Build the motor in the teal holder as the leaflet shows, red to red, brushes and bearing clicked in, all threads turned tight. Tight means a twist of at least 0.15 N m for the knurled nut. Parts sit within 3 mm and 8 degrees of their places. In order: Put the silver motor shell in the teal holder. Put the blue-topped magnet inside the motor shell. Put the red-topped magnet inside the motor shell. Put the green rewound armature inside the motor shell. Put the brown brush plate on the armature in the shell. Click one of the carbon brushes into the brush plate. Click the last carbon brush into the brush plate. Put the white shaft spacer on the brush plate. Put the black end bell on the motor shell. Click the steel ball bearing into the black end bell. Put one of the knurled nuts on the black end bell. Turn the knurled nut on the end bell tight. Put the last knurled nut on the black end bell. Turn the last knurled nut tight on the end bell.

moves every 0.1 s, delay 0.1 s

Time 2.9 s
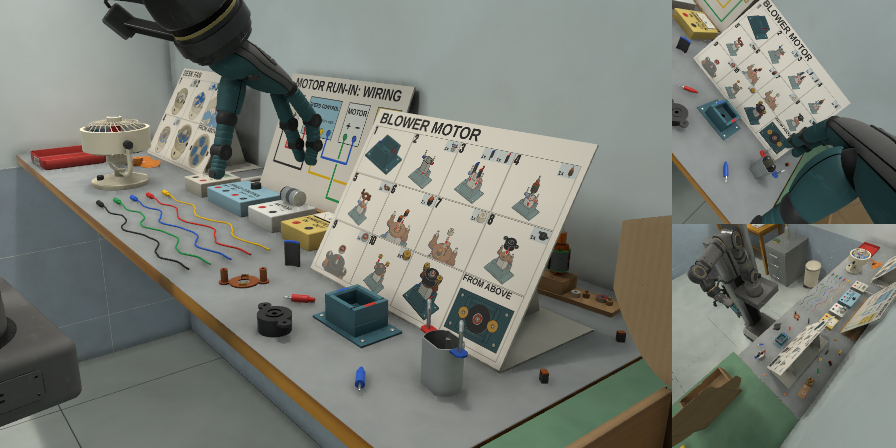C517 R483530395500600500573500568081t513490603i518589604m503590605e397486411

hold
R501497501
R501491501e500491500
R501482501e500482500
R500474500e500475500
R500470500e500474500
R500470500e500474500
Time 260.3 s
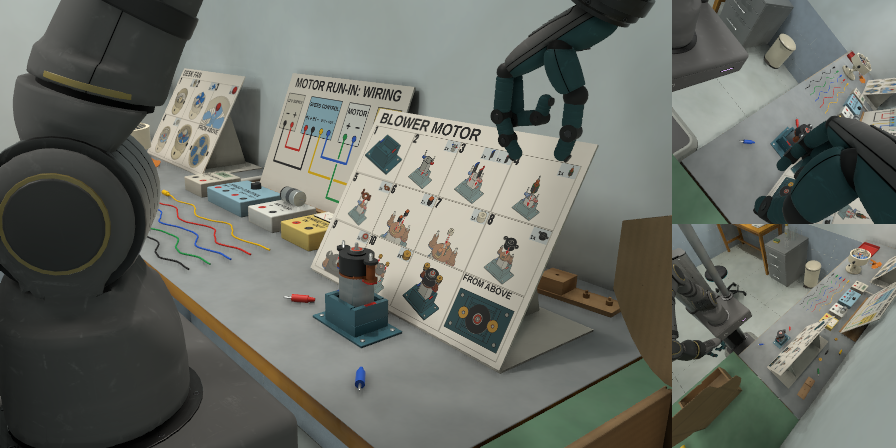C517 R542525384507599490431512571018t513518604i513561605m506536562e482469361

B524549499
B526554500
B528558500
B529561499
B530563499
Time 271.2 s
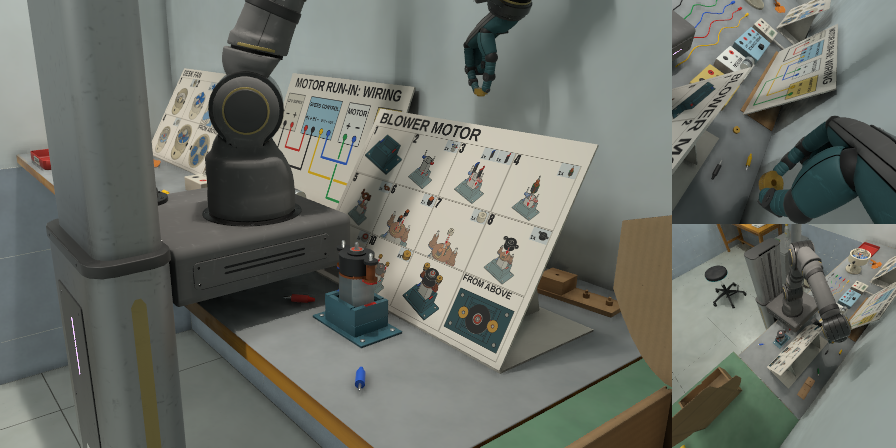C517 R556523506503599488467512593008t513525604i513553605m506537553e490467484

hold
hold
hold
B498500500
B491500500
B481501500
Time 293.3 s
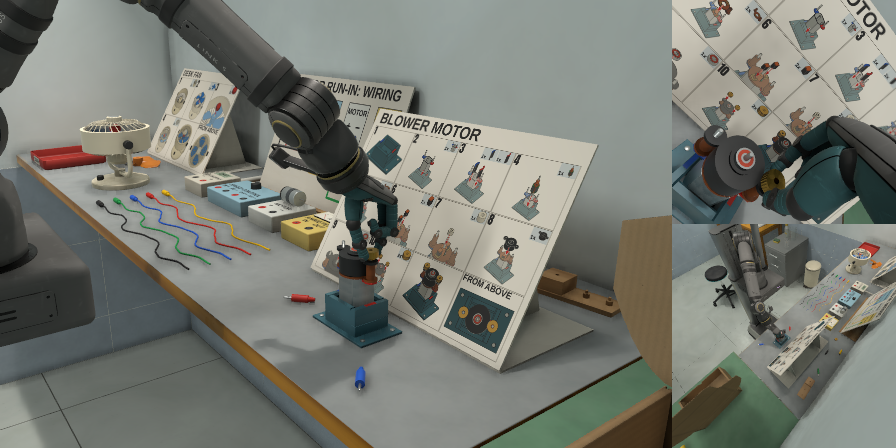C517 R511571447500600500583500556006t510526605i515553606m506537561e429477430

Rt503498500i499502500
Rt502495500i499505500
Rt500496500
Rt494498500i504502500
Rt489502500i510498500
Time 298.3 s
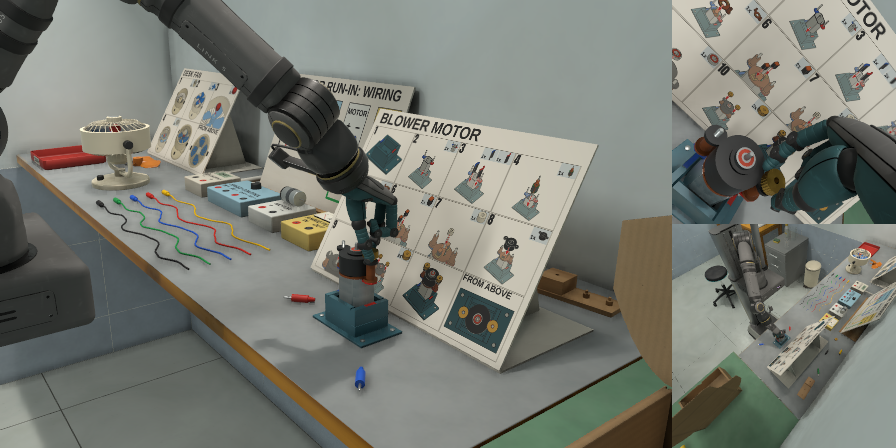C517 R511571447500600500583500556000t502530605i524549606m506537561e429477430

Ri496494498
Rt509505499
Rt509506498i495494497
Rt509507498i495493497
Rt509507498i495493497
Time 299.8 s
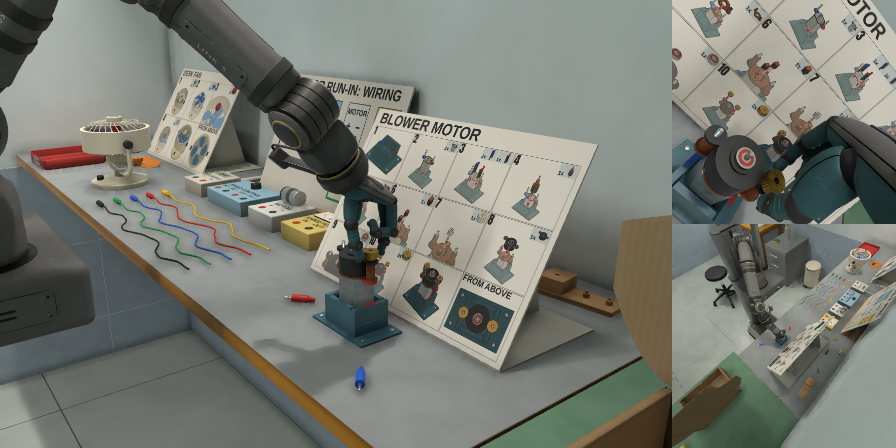C517 R511571447500600500583500556013t509521605i517557606m506537561e429477430

Rt497508499i503493499
Rt504509499i497491498
Rt508510499i495490498
Rt508506500i495493499
Rt508505500i496494498
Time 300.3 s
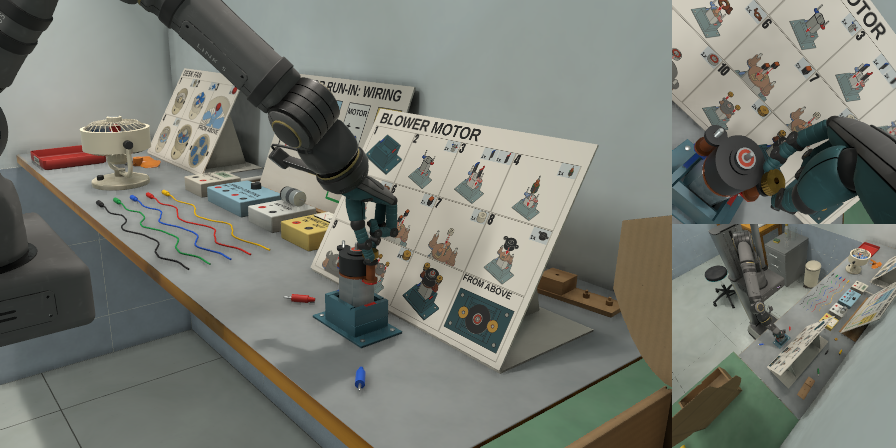C517 R511571447500600500583500556000t502530604i524548605m506537561e429477430

Rt508505499i496494497
Rt509506498i496494497
Rt509506498i495493497
Rt509507498i495493497
Rt509508497i495492497
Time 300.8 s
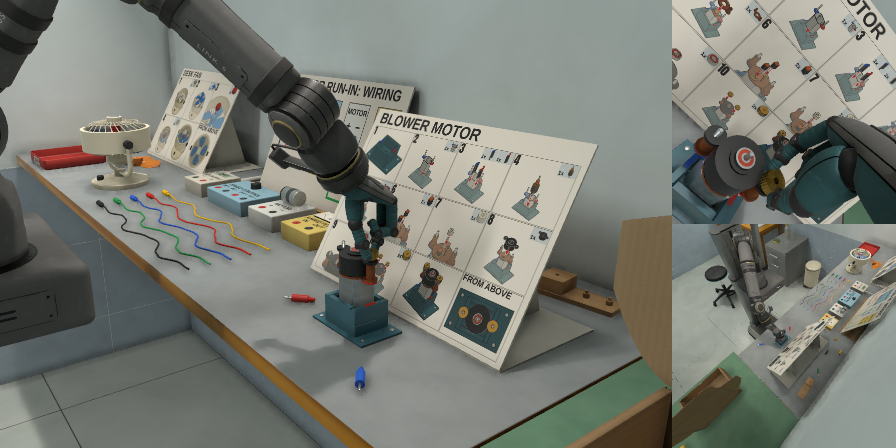C517 R511571447500600500583500556004t506527605i520551606m506537561e429477430

Rt508509497
R500500500t507510497
Rt503499500i498501500
Rt502496500i499504500
Rt501495500i499504500
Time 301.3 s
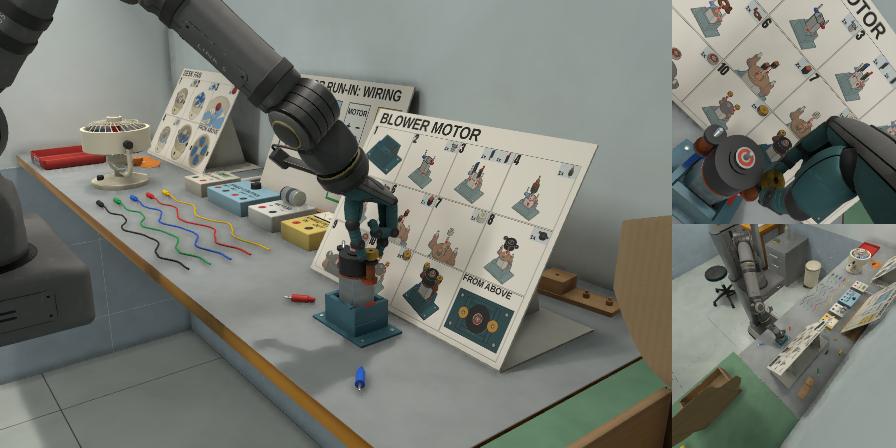C517 R511571447500600500583500556007t513525605i513554606m506537561e429477430

Rt498497500i502503500
Rt492500500i507500500
Rt487504500i511497500
Rt487506500i511494500
Rt494507500i506494500
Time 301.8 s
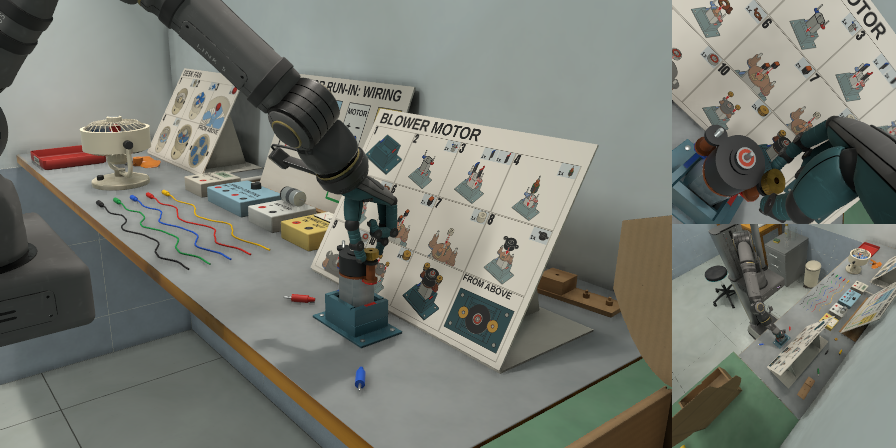C517 R511571447500600500583500556012t506522605i520556606m506537561e429477430

Rt502509499i500492499
Rt507510499i495490498
Rt508509498i495490497
Rt508505500i495493498
Rt509505499
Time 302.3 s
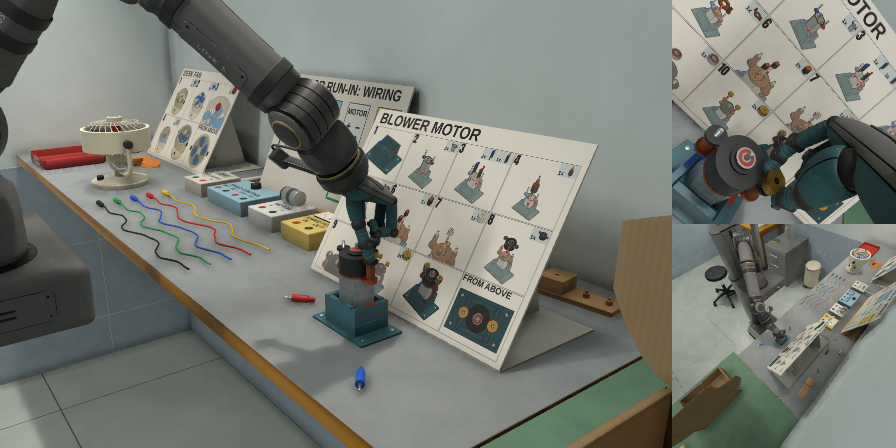C517 R511571447500600500583500556000t502531605i524548606m506537561e429477430

Rt509505499i495494497
Rt509506498i495494497
Rt509507498i495493497
Rt509508497i495492497
Rt509509497i496492497
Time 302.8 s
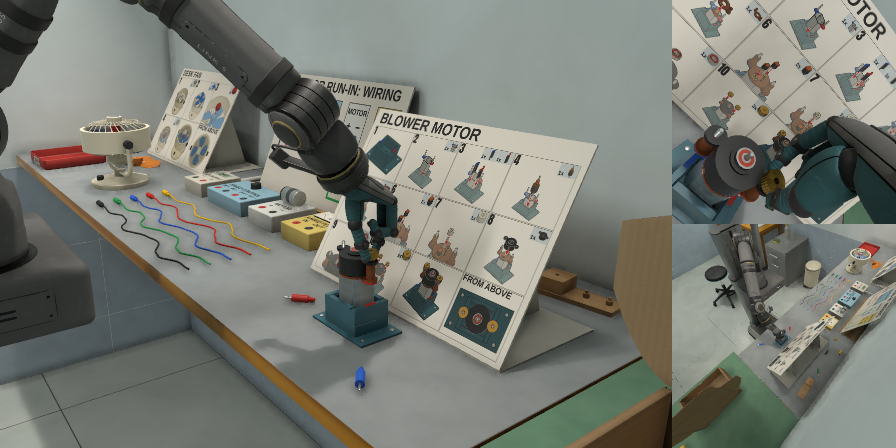C517 R511571447500600500583500557005t507527605i518552606m506537561e429477430

hold
Rt506510497
Rt502498500i499502500
Rt501495500i499505500
Rt500495500
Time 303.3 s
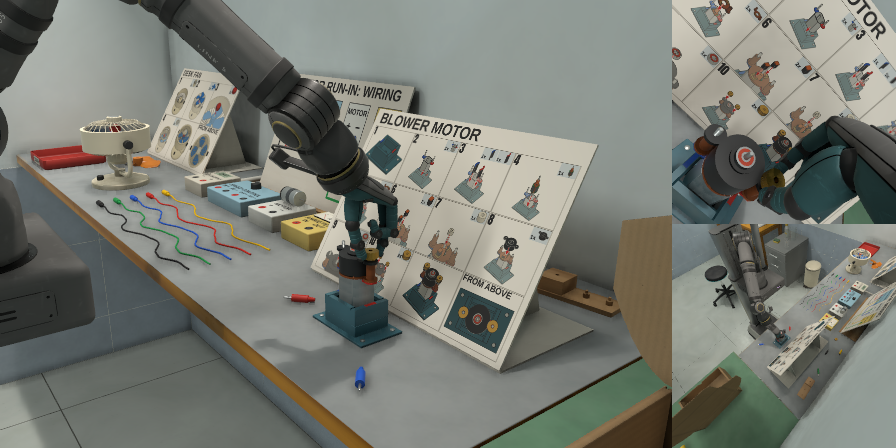C517 R511571447500600500583500556008t513525605i513554606m506537561e429477430

Rt494498500i504502500
Rt489502500i510498500
Rt487505500i513495500
Rt491507500i509493500
Rt498508499i502492499
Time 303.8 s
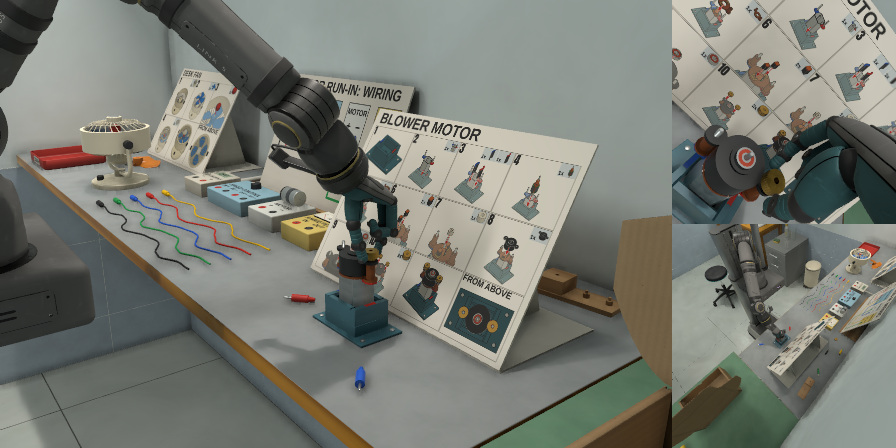C517 R511571447500600500583500556011t503523605i522556606m506537561e429477430

Rt505510499i496490498
Rt508510498i494490497
Rt508505500i495493498
Rt508505500i496494498
Rt509505499i496494497
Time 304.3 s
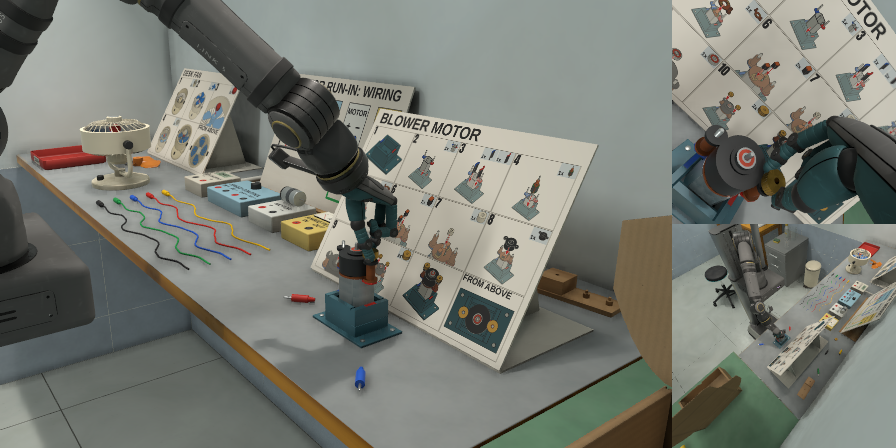C517 R511571447500600500583500556000t502530604i523549606m506537561e429477430

Rt509506498i496494497
Rt509506498i495493497
R500500500t509507497i495493497
Rt509508497i495492497
Rt508509497
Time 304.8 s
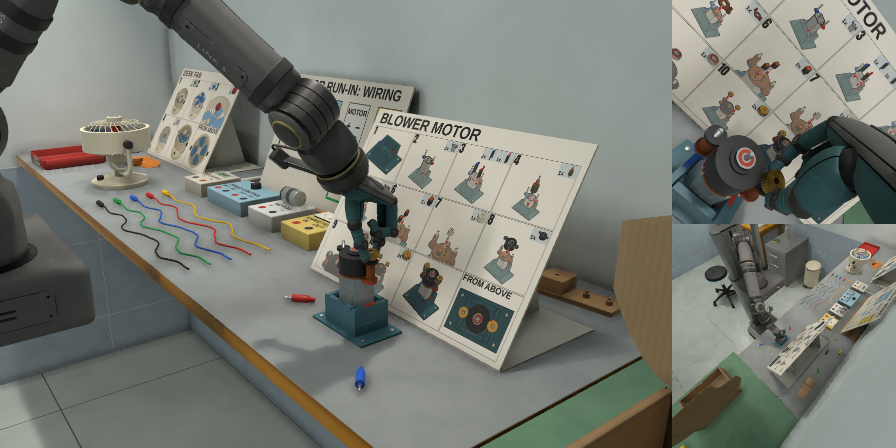C517 R511571447500600500583500556005t507527605i518552606m506537561e429477430

Rt507510497
Rt503499500i499501500
Rt502496500i499504500
Rt501495500i499504500
Rt496497500i502503500
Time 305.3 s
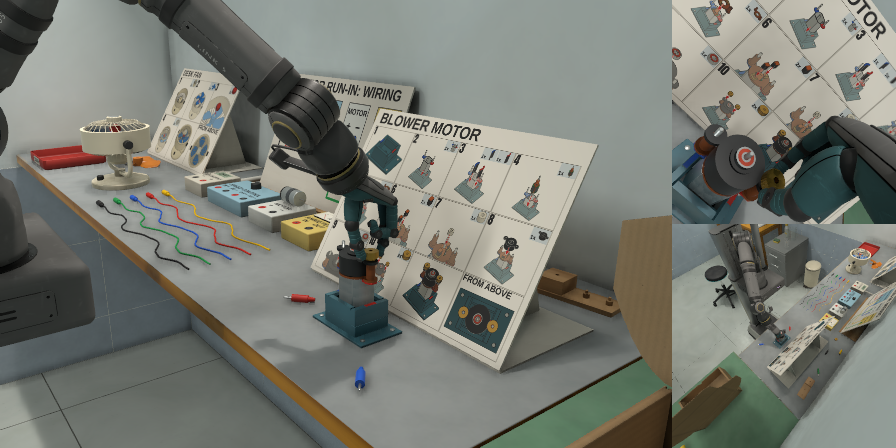C517 R511571447500600500583500556009t513524605i513555606m506537561e429477430

Rt491500500i508500500
Rt487504500i512496500
Rt488506500i511494500
Rt495507500i505493500
Rt503509499i498491498
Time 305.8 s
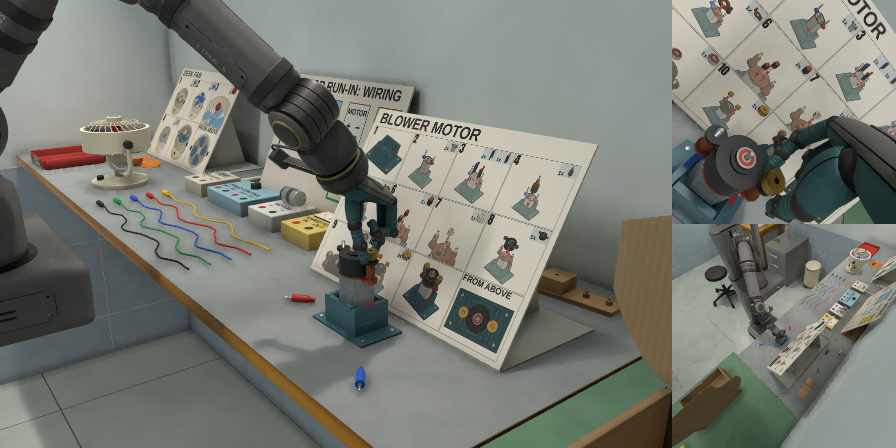C517 R511571447500600500583500556009t501524605i524554606m506537561e429477430

Rt508511499i494490498
Rt509507499
Ri496494498
Rt508505499i496494497
Rt508506498i496494497
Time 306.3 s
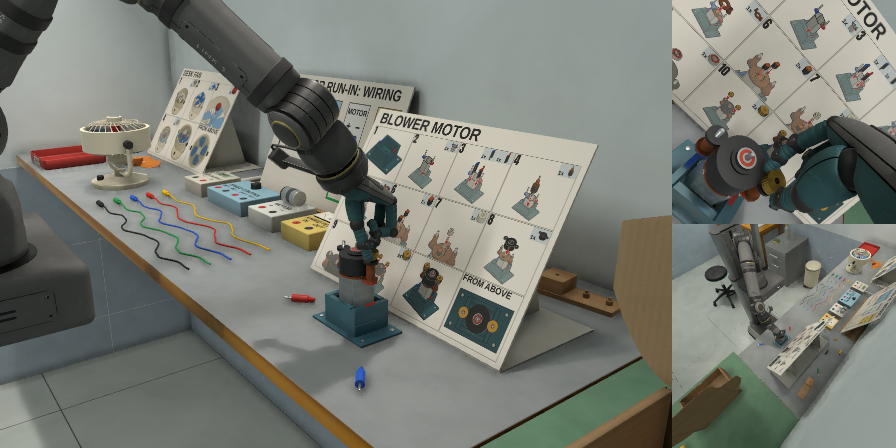C517 R511571447500600500583500556001t503529605i523549606m506537561e429477430

Rt508507498i495494497
Rt509507497i495493497
Rt509508497i495493497
Ri496492497
Rt507510497
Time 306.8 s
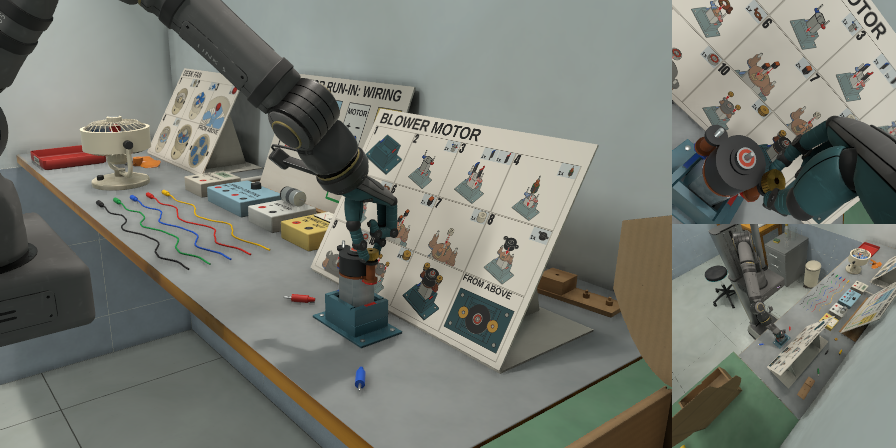C517 R511571447500600500583500556006t509526605i517553606m506537561e429477430

Rt503500500i498500500
Rt502497500i499503500
Rt501495500i499504500
Rt499496500i501503500
Rt493499500i506501500
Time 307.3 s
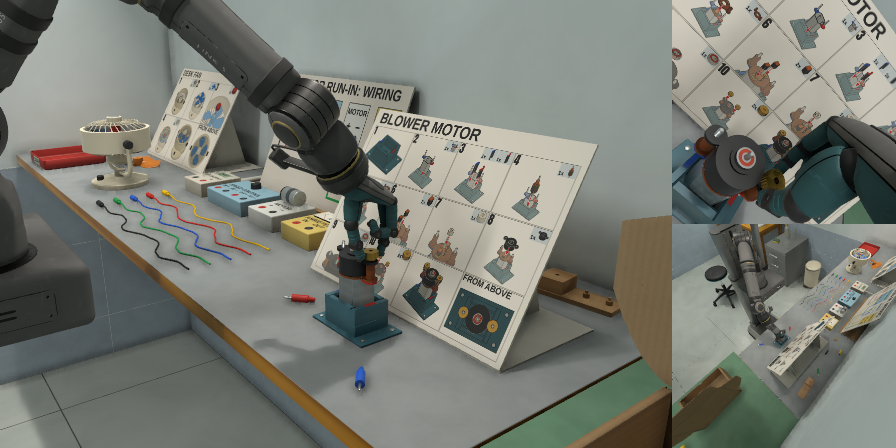C517 R511571447500600500583500556011t514523605i513556606m506537561e429477430

Rt488503500i511498500
Rt487506500i512495500
Rt492507500i507494500
Rt499508500i500492499
Rt506510499i495490498
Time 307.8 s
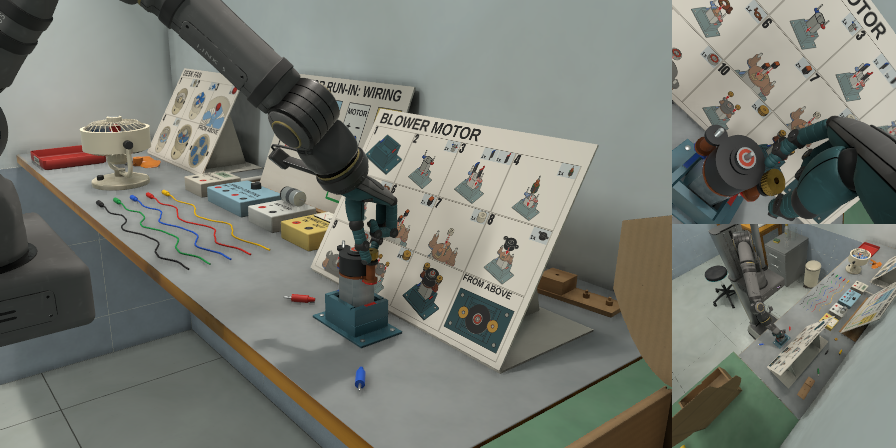C517 R511571447500600500583500556007t500525605i526553606m506537561e429477430

Rt508510498i494490497
Rt508506499i496493498
Rt508505499i496494498
Rt509505499
Rt509506498i496493497
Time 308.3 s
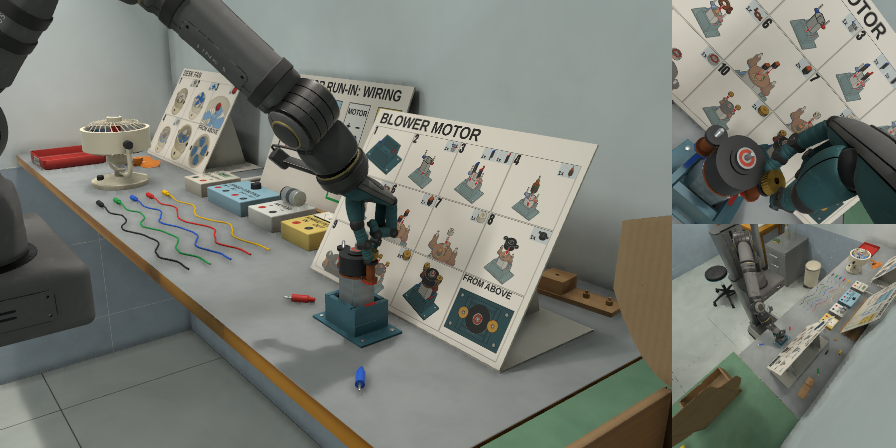C517 R511571447500600500583500556001t503529605i522550606m506537561e429477430

Rt509506498i495493497
Rt510507498i495493497
Ri495492497
Rt509509497
hold
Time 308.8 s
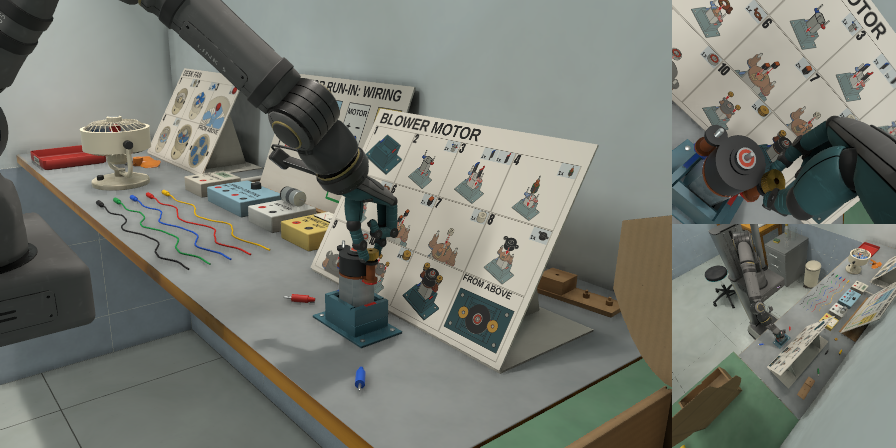C517 R511571447500600500583500556006t509526605i516553606m506537561e429477430

Rt504498500i499501500
Rt502496500i499505500
Rt500496500
Rt495497500i503502500
Rt489501500i509499500
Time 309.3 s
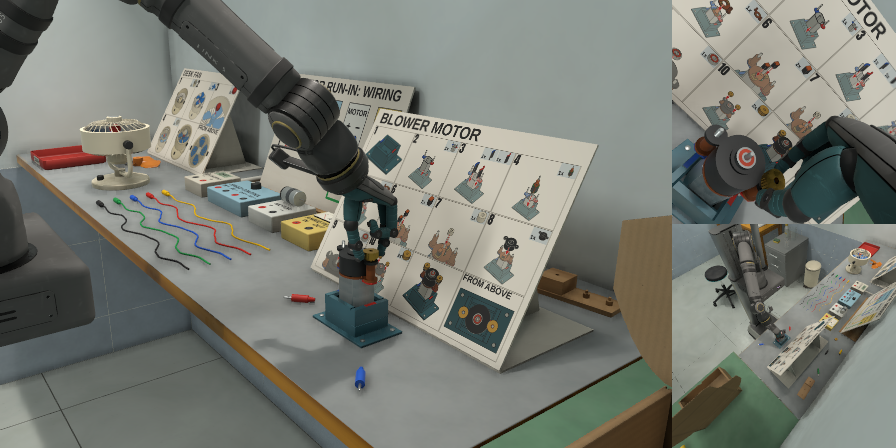C517 R511571447500600500583500556012t514522605i513557606m506537561e429477430

Rt486505500i512495500
Rt490507500i510494500
Rt497508499i503493499
Rt504509499i497491498
Rt508510499i495490498
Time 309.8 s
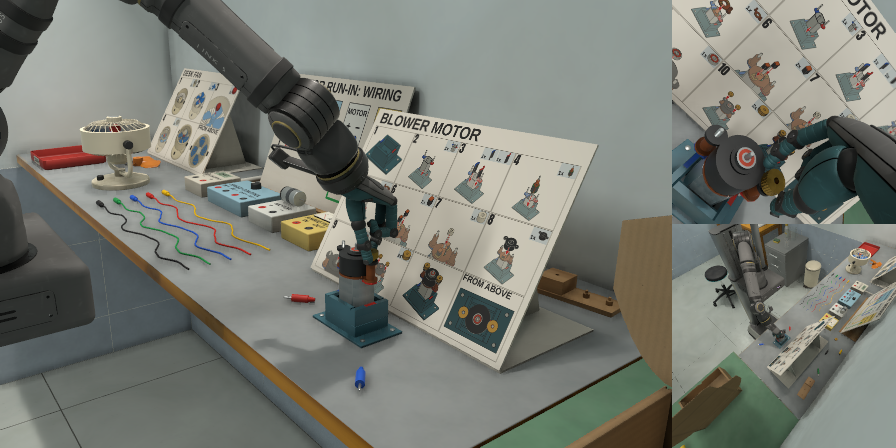C517 R511571447500600500583500556004t500527605i526551606m506537561e429477430

Rt508506500
Rt508505500i496494498
Rt508505499i495494497
Rt509506498i495494497
Rt509506498i495493497
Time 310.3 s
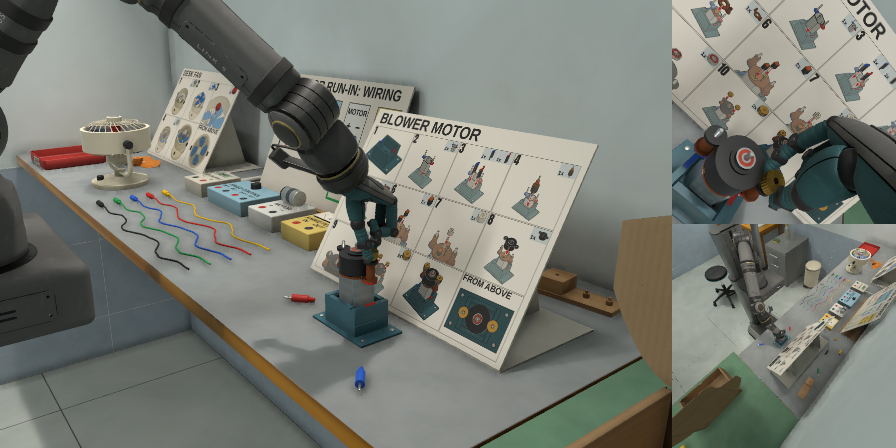C517 R511571447500600500583500556001t503529605i522550606m506537561e429477430

Rt509507497i495493497
Rt509508497i495492497
Rt509509497
Ri498491497
Rt504499500i498500500
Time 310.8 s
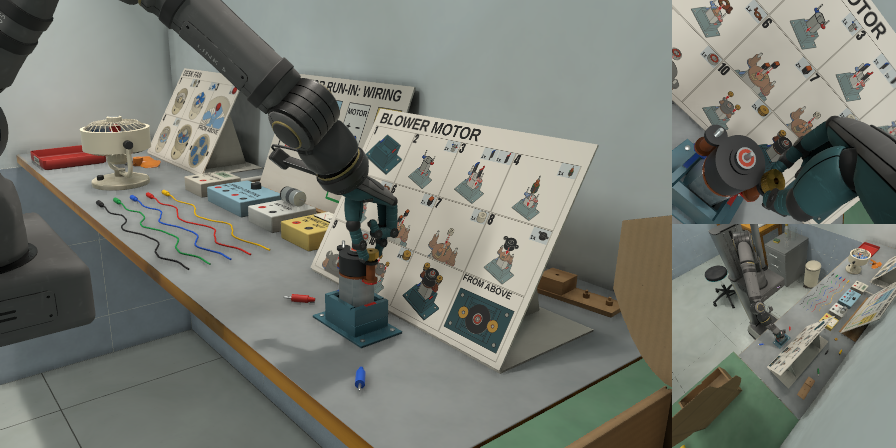C517 R511571447500600500583500556006t510526605i514553606m506537561e429477430

Rt503496500i499503500
Rt502495500i499504500
R500500500t499497500i502503500
Rt492500500i507501500
Rt487504500i511497500
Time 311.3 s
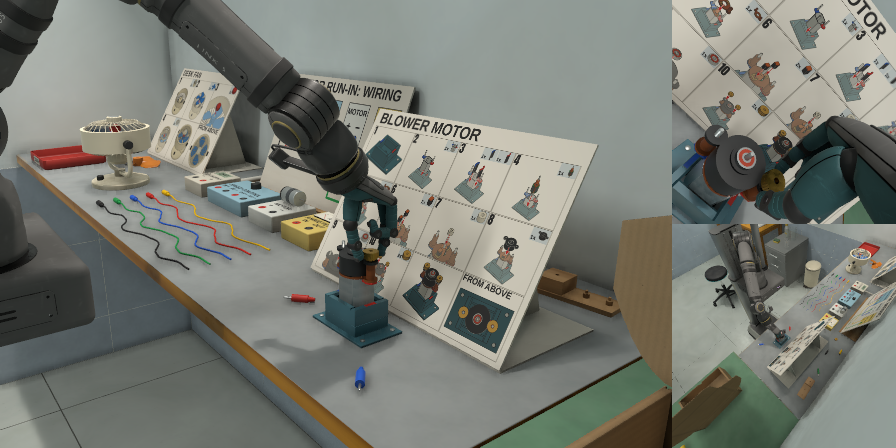C517 R511571447500600500583500556013t513521605i513557606m506537561e429477430

Rt487506500i511494500
Rt493507499i506493499
Rt502509499i500492498
Rt507510499i495490498
Rt508509499i495491498
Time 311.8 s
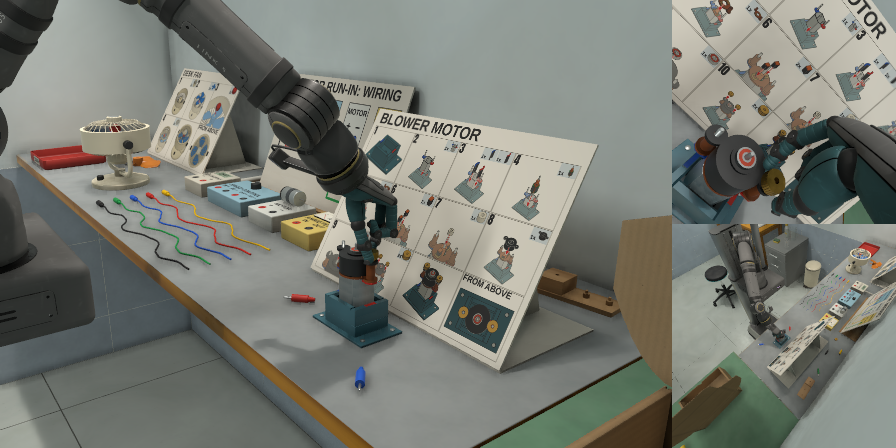C517 R511571447500600500583500556002t500529604i525550605m506537561e429477430

Rt508505500i496493498
hold
Rt508505499i495494497
Rt509506498
Rt510506498i495494497
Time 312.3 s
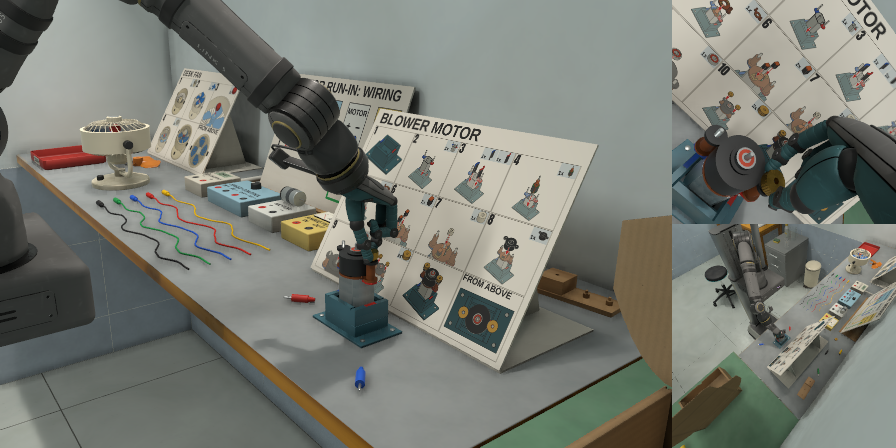C517 R511571447500600500583500556002t504529605i521550606m506537561e429477430

Rt510507497i495493497
Rt509508497i495492497
Rt508509497
hold
Rt503498500i499502500
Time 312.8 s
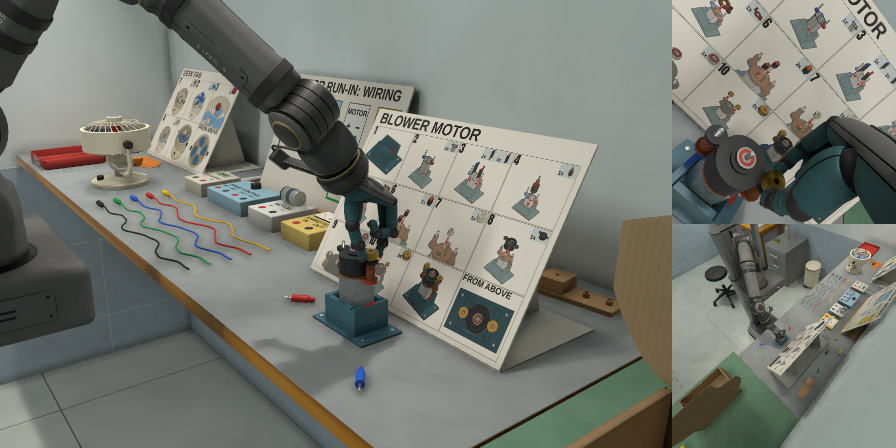C517 R511571447500600500583500556007t512525605i513553605m506537561e429477430

Rt502495500i499505500
Rt500496500i500504500
Rt495498500i505502500
Rt489502500i510498500
Rt487505500i513495500
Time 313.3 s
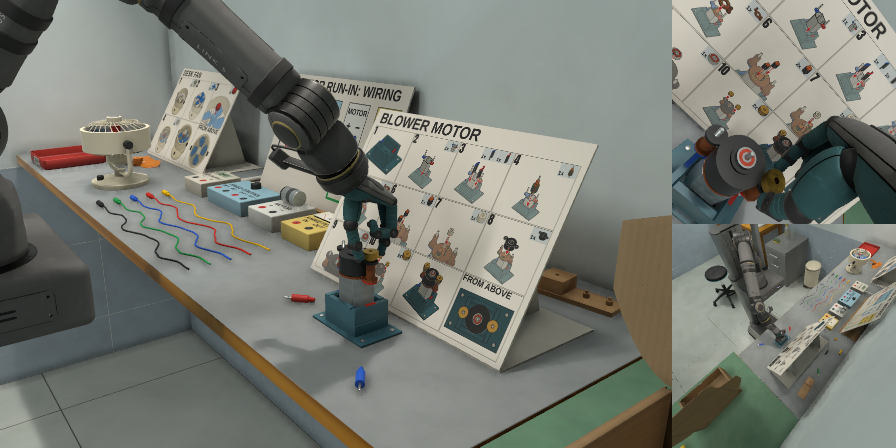C517 R511571447500600500583500556013t510521605i515557606m506537561e429477430

Rt491507500i509493500
Rt498508499i502493499
Rt505510499i496491498
Rt508510499i494490498
Rt508505500i496493499
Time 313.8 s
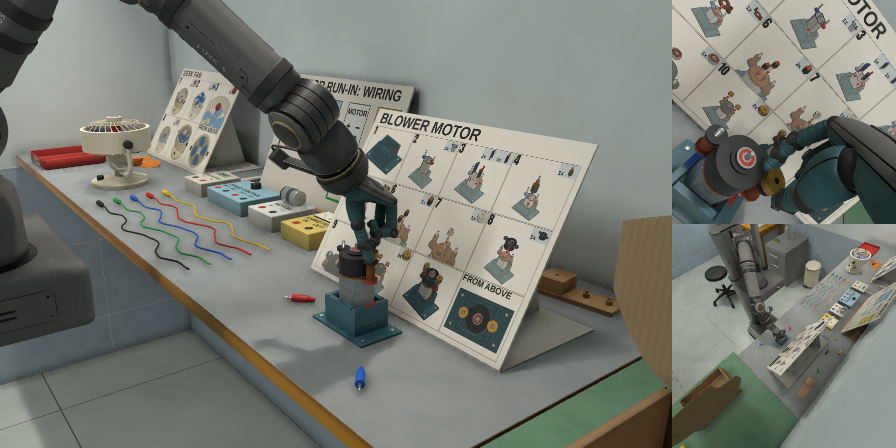C517 R511571447500600500583500556000t502530604i524549605m506537561e429477430

Ri496494498
Rt508505499i496494497
Rt508505498i495494497
Rt509506498i495494497
Rt510507498i495493497
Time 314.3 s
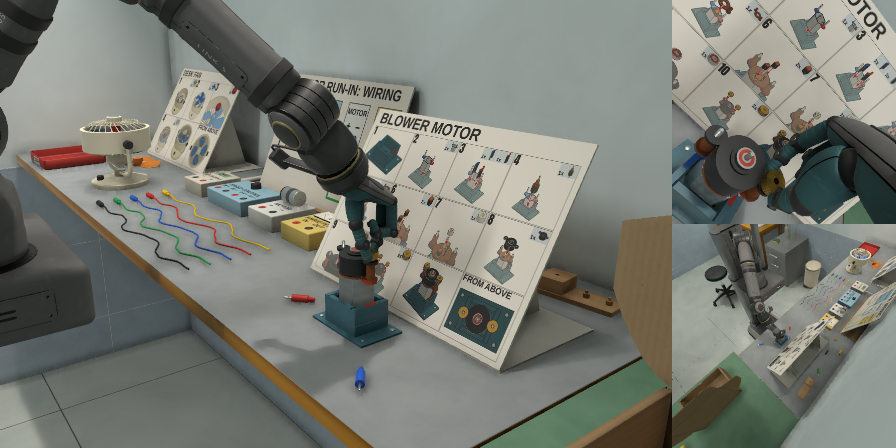C517 R511571447500600500583500557003t505528605i520551606m506537561e429477430

Ri495492497
Rt508509497
Rt507510497
Rt504499499i499501500
Rt502496500i499504500
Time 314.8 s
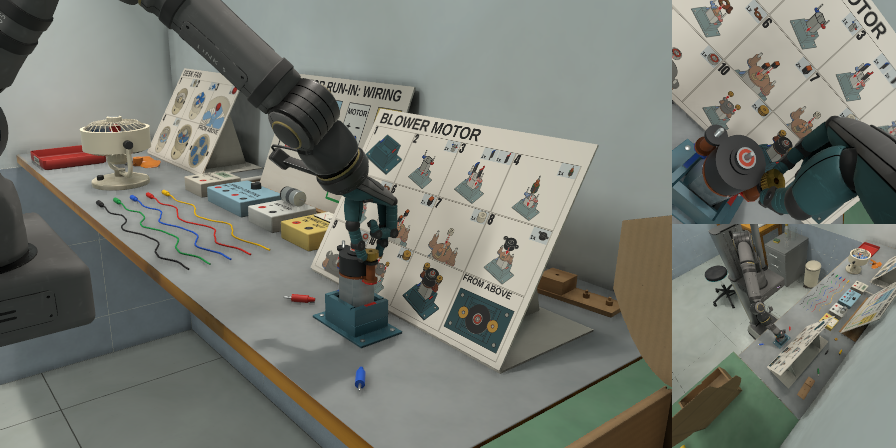C517 R511571447500600500583500556007t512525605i513553606m506537561e429477430

Rt501496500i499504500
Rt496497500i502503500
Rt491500500i508500500
Rt487504500i512496500
Rt488506500i511494500
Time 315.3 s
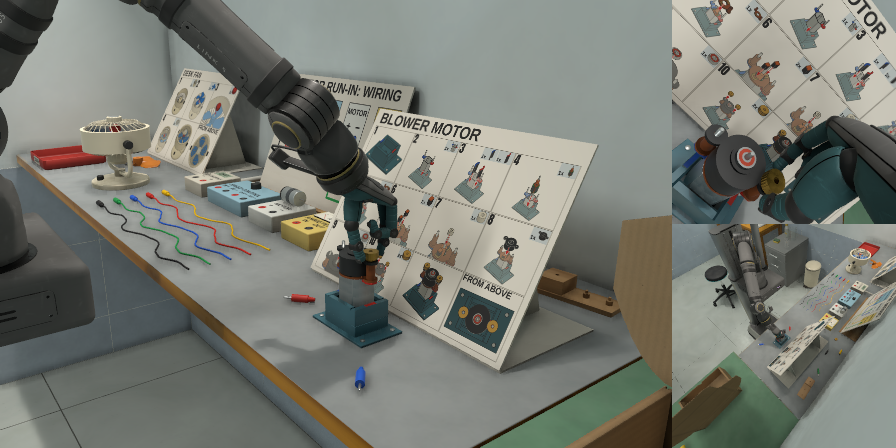C517 R511571447500600500583500556013t508522605i518557606m506537561e429477430

Rt495507499i505493499
Rt503509499i498491498
Rt508511499i495490498
Rt509506500i495493499
Ri496494498
